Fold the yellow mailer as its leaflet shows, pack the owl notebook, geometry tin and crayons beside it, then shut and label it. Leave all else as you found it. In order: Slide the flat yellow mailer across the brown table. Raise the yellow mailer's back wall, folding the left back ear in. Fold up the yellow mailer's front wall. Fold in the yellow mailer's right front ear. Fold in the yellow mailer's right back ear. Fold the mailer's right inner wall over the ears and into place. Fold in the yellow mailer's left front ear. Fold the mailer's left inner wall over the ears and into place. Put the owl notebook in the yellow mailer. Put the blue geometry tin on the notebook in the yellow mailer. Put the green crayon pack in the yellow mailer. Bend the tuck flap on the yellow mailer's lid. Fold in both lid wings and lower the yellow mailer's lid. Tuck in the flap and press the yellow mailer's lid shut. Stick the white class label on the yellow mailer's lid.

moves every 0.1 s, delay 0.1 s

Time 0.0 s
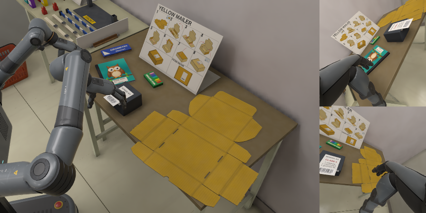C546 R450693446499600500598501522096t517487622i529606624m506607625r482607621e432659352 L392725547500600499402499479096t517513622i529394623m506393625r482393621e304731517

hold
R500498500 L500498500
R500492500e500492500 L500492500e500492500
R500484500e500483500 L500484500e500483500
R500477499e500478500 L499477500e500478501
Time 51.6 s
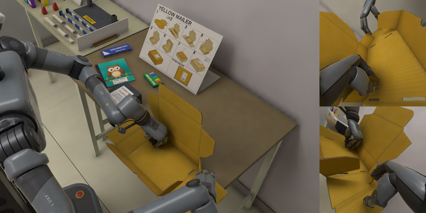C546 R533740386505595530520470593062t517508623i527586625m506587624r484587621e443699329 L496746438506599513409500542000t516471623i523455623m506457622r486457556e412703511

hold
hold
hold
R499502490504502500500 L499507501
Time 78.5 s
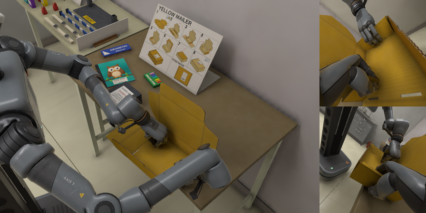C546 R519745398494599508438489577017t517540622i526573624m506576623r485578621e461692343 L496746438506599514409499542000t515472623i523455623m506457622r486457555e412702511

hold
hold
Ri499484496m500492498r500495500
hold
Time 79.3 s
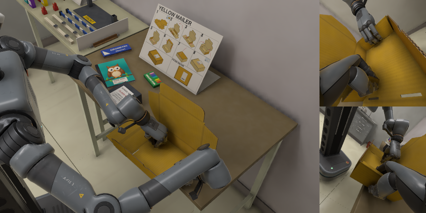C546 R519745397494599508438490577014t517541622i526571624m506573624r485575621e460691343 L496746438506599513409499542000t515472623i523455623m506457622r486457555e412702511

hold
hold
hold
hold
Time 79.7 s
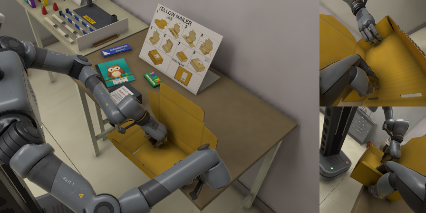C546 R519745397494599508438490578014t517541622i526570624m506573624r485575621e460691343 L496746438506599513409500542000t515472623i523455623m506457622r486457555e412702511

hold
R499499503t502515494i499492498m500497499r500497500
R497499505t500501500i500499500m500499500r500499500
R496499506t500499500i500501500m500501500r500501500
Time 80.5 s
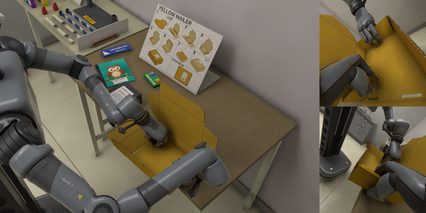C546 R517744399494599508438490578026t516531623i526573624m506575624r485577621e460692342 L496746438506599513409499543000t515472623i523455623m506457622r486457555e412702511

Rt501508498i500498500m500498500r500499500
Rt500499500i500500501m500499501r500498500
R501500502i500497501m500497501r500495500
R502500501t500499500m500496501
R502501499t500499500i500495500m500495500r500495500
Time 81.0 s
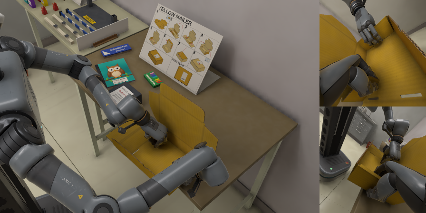C546 R517744399494599508438490577026t517529624i526571625m506573625r485574621e460692342 L496746438505599514410499543000t515472623i523455623m506457622r486457555e412702511

R502502499t500499500i500495500m500495500r500495500
R503501498i500495500m500495500r500496500
R503501498t500499500i500495500m500495500r500496500
Ri500495500m500495500r500496500
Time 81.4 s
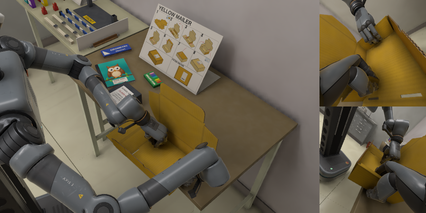C546 R518744398494599508438489577022t517528624i525566625m506568625r485569621e460692343 L496746438505599514410499543000t515472623i523455623m506457622r486457555e412702511

R502502498t501503499i500498499m500499499r500499500
R503502497t502514496i499493497m500497498r500498500
R504502496t503525491i499487495m500493497r500496499
Rt503529487i498481493m500490496r500495499
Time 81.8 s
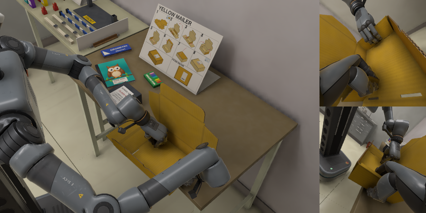C546 R518744398494599509437489577015t518535622i525565624m506568624r485569621e460692343 L496746438506599514410499543000t515472623i523455623m506457622r486457555e412702511

Rt503525489m500489496r500494498
Ri498481493
Rt503523490m500491497r500495499
Ri499485494 L500509501t502490498
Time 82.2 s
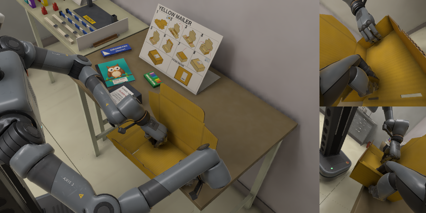C546 R519745397494599508438490577004t517541621i525560623m506562623r486565620e460692343 L496746438505599514409499543000t515472623i523455623m506457622r486457555e412702511

Ri499484494 L500507502t501497500i500501500
R501501501499500500500t504522490m500492498r500496499 L499503502t500501500i500499500m500499500
L499496502t500501500m500498500
R500501500499500499500 L498486501t500502500i500498501m500497500
Rt504524489i499483494m500492497r500496499 L497473500t500501499i500494501m500497500
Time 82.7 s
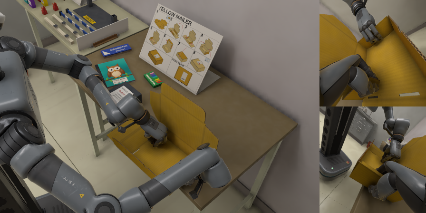C546 R519745397494600507437491577003t517540621i525559623m506561623r486564620e460691343 L495743438505599513409499542002t515475623i523457622m506456622r486457556e412702512

R499502500 L496465500t500504500i501489502m500492501r500500501
L496465499t501509500i502479502m500480502r500501505
L497469497500501500500t502512500i502477501m500476502r500503506
L498478492501502499500t502515500i502476501m500476502r500502507
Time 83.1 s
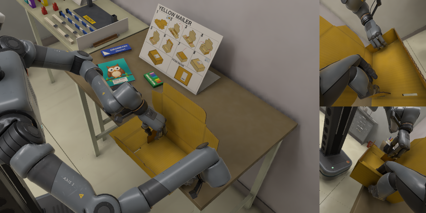C546 R519745397495600507437491577003t517540621i525559624m506561623r486563620e460691343 L494729438506599513410500543028t516483623i525438625m506438623r487458560e414697513

L500485484502504499500t501509500i502484500m500484501r500501505
L502493470503507498500t500503501m500491501r500500504
L505497459504509497500t500498500i500496499
L506499452505510497500t500496500e521488469
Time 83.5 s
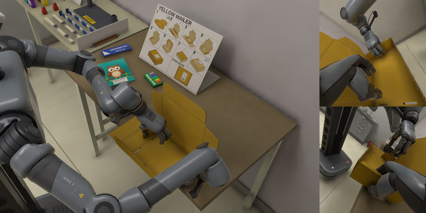C546 R519745397495600507437491577003t517540621i525559624m506561623r486563620e460691343 L495724426511598516414501551052t517490624i526422625m506422625r487460566e420694506

L506499450505511497500t500496500i500499500m500499500r500500501
L509499450505511497500t500496500
L513500451504511496500
L519502453504511496500e514479460
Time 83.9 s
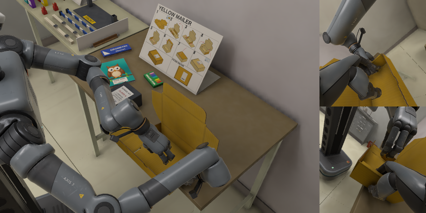C546 R519745397495600507437491577003t517540621i525559624m506561623r486563620e460691343 L499724404518596522424500565048t517486624i526421625m506421625r487460567e428688489

L525503458503511497500e515466462
L526503467502509497500e512464466
L522503477501506497500e507472472
L513501488e502485485
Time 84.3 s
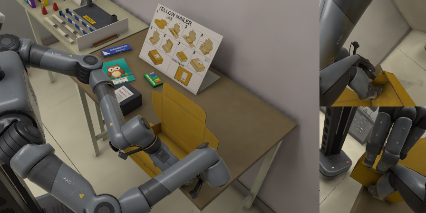C546 R519745397495600507437491577003t517540621i525559624m506561623r486563620e460691343 L509726389525594524433499574048t517486623i526421625m506421625r487460567e433674473

L505500497
L502500501
hold
L500501501500501500500t500497500i500503500m500503500
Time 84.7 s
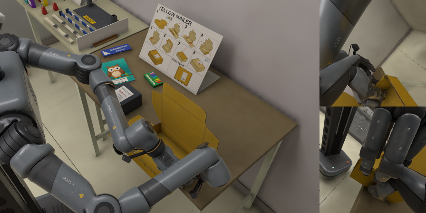C546 R519745397495600507437491577003t517540621i525559624m506561623r486563620e460691343 L510726388526594523434500575048t517486623i526421625m506421625r487460567e434673471

L497508500501506499500t500495500i500505500m500505500e501497506
Re500497499 L496516500502510497500i500505500m500505500e503494509
L498521501501507498500t500496500i500505500m500505500e501495504
L500522502t500496500i499505500m500505500e500498500
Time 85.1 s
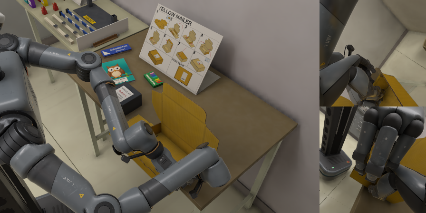C546 R519745397495600507437491577003t517540621i525559624m506561623r486563620e460690342 L509732388530593522441500581038t517481624i526426625m506426625r487460567e434671474

L501522501500501500500i500505500m500505500e500497496
L501519501t500496500i499505500m500505500e501497494
L501511501t500496500i499505500m500505500e500498497
Lt500496500i499506500m500505500
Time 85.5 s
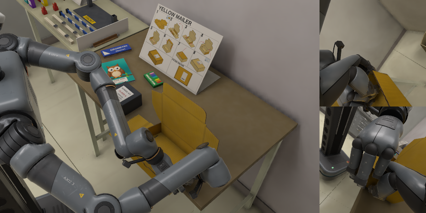C546 R519745397494600507437491577003t517540621i525559624m506561623r486563620e461691342 L510739389531593522442500582027t517477624i525433625m506433625r487460567e434671472

Lt500496500i499506500m500505500
L500500500t500496500i499506500m500505500
Lt500496500i499506500m500505500
Lt500496500i499506500m500506500
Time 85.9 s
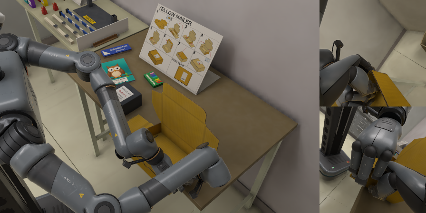C546 R519745397494600507437491577003t517540621i525559624m506561623r486563620e461691342 L510739389531593522442500582016t517472624i525440625m506439625r487460567e434671472

Lt500495500i499506500m500506500
Lt500495500i500501500m500506500
Lt500495500m500506500
Rt503524488i499482492r500498500 Lt500495500i500500499m500501499
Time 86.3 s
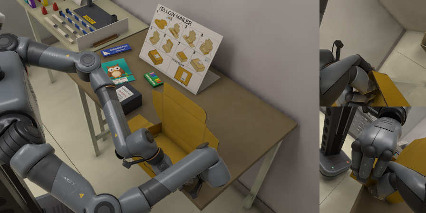C546 R519745397494600507437491577003t518540621i525559624m506561623r486563620e461691342 L510739388531593521442500582007t517467624i524442625m506445626r487460567e434671472

Lt500497499i500505498m500503498
Lt500493498i499508498m500505497r500500498
Lt501489496i499510497m500508496r500500497
Rr500497499 Lt501487495
R500502500499500499500t502519492i499487495m500495498 Lt501488496r500500497
R500502500497500498500t501507498i500495499m500498500r500499500 Lr500500497
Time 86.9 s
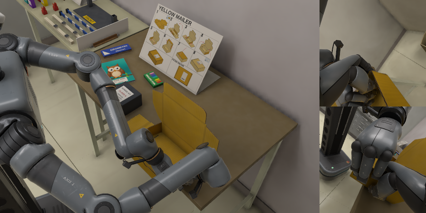C546 R519745397494600507437491577003t517540621i525559624m506561623r486563620e460691342 L510739389531593522442500582004t517466623i524444625m506445625r487459564e434671472

R500502500495500496500t500499500i500501500m500501500r500501500
R500502500495500496500t500499500i500501500m500501500r500502500 Lr500500497
R500500501495500497500t500498500i500501500m500502500r500503500
R502487503495500501500t500498500i500501500m500502500r500503500
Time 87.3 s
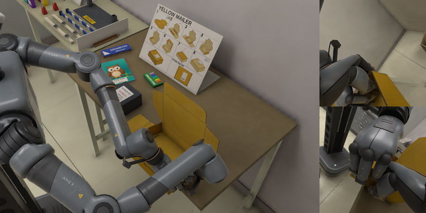C546 R519745397499600501437499578007t518538622i525562624m506563624r486564620e460690341 L510740389531593521442500582004t517466623i524444625m506445625r487459560e434671472

R504473505496499505500t500492500i501505500m500506500r499506500 Lr500499497
R506467506498499506500t499488501i501510500m500508500r499507500
R507468505499499504500t499489502i501508500m500506501r500504500
R509473503502498498500t500492501i500504500
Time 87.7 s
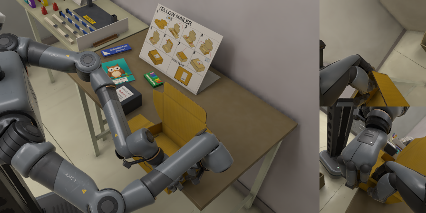C546 R521734399494600496436499577023t517529622i525569625m506570624r485571621e465685346 L510740389531593522442500582004t517466623i524444625m506446624r487459557e434671472

R510480500504497494500t500496501 Lt502487496r500499499
R509489496503498495500
R508497494
R505501496501500499500t500499500
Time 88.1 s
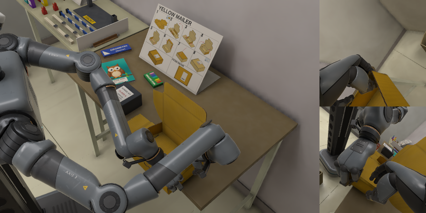C546 R525726399499600499434500575031t517523624i526571624m506571625r485571621e466683346 L510739389531593522442500582004t517466623i524444625m506446624r486458556e434671472

hold
hold
hold
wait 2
L498499500
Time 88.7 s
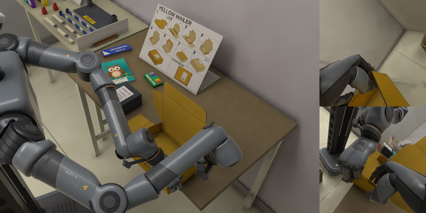C546 R526727398500600500434500575031t517523624i526571624m506571625r485571621e466683346 L510740389531593522442500582004t517466623i524444625m506446624r486458556e434671472

hold
R499499500 L499499500
hold
hold
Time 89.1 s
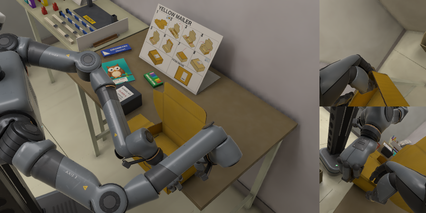C546 R526727398500600500434500575031t517523624i526571624m506571625r485571621e466683346 L509739389531593522442500582004t517466623i524444625m506446624r486458556e434670472

R499504500
R499509501
R500510501
R500510500
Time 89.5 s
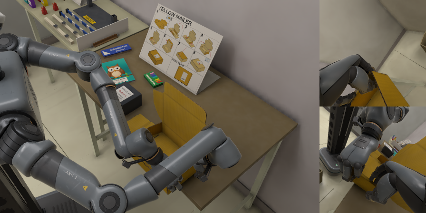C546 R526729398500600501434500575031t517523624i526571624m506570624r485571621e466684346 L509739389531593522442500582004t517466623i524444625m506445625r486458556e434671472

R500513500
R501516500 L500499500
R501516499498500500500
Ri500501501m500504503
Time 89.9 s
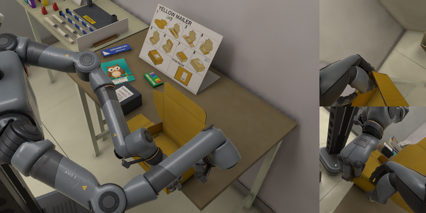C546 R525729399500600502434499575029t517523624i526570624m506567622r485571621e466684346 L509739389531593522442500582004t517466623i524444625m506445625r486458556e434671472

Rm500505504
Ri500502501m500506505
Rm500507505 Lt501491497i500506498m500505498
R502516498m500508505 Lt500497499i500502499m500502499
R502518498i500503501m500509506 Lt500501500i500499500m500499500
R502519498 Lt500501500i500499500
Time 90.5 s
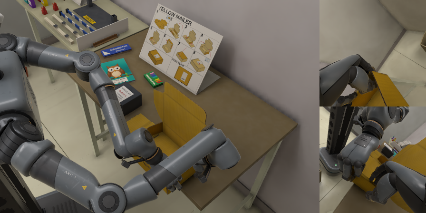C546 R525729399500600502433499575029t517523623i526570624m506567622r485571621e466685347 L509739389531593522442500582007t517467623i524442625m506443625r486458556e434671472

Rm500510506 Lt500502500i500499500m500499499
R502521498m500511507 Lt500502500i500498500m500498500
Rm500513507 Lt500504500i500497499m500497499
Rm500514507 Lt500501500
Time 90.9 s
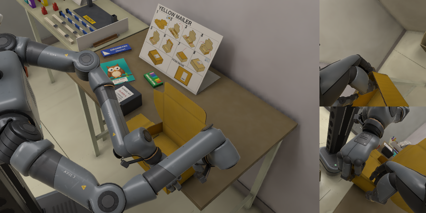C546 R525729399501600503433498575030t517523623i526572625m506566622r485571621e466685347 L508738389531593522442500582011t517468623i525440625m506441625r486458556e434670472

Rm500515508 Li500497500m500497500r500501502
Ri500499500m500516508 Li500498500m500497500r500501505
Rm500517508 Lm500498500r500501505
Rm500518508 Lr500501505
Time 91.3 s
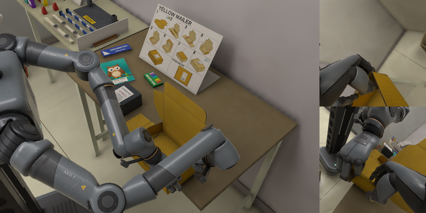C546 R525729399501600503433498575030t517523623i526572625m506566622r485571621e466685346 L508738389531593522442500582015t517469623i525437625m506438625r487459560e434670472

Ri500499500 Lr500501505
Ri500498499m500519507 L505503500r500501505
Rm500519507 L507504500
L507505500
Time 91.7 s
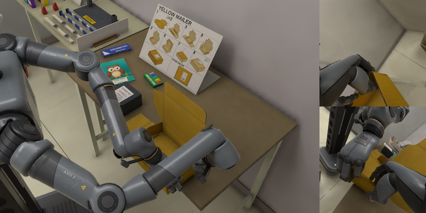C546 R525729399501600503434498575030t517523623i526572625m506567623r485571621e466685346 L509739389531593521442500582015t517469623i525437625m506437625r487460566e434671472

Ri500498500m500520507
R502522498
Rm500521507 L504503500
Ri500497500
R502521498
R502518498m500522507
R502514498i500497499
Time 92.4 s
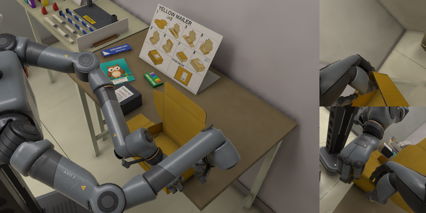C546 R525729399501600503434498575030t517523623i526571625m506567623r485571621e466685346 L509739389531593522442500582015t517469623i525437625m506437625r487460566e434671471

R502510499
R501508499m500522506
R500507500i500497499 Lt500499500
R499507501 L502501500
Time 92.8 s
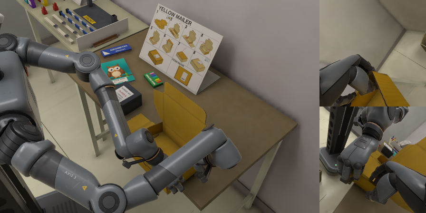C546 R526728398500600501434499575031t517523623i526571625m506570625r485571621e466684346 L510740389531593522442500582016t517470624i525437625m506437625r487460566e434671472

R499506501m500520504 Lt500498500
R499504501
R499498502i500496500 Lt500497500
R499493502i500500501m500516502
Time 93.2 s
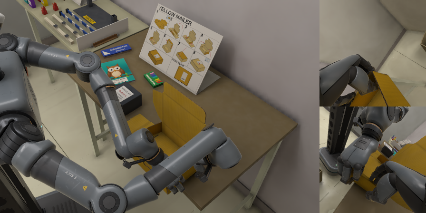C546 R526728398500600500434500575033t517523623i526569624m506577628r485571621e466684346 L510740389531593522442500582017t517471624i525437625m506437625r487460566e434671471

R500494501i500502501m500509501 Lt500496499
Ri500502500m500491498 Lt500499500
Rm500484497 Li500501500
Rm500484496
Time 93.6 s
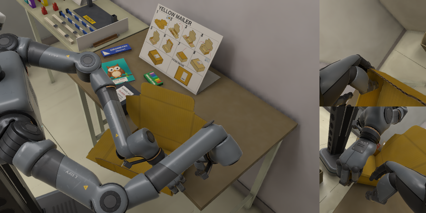C546 R526726398500600500434500575038t517523623i526570625m506584628r485571621e466683346 L510740389531593522442500582015t517468624i525437625m506437625r487460566e434671471

R500500500m500490497 Lm500503500
Lm500505500
Lm500505500
Lm500505500
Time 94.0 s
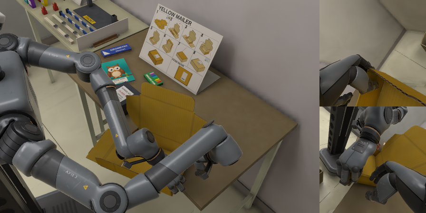C546 R526726398500600500434500575032t517522623i526570625m506571625r485571621e466683346 L510740389531593522442500582014t517468624i525437625m506440625r487460566e434671471

R500500501 Lm500505500
Lm500505500
Lt500494498i500503499m500501499
Lt501485496i499507498m500504497r500500498
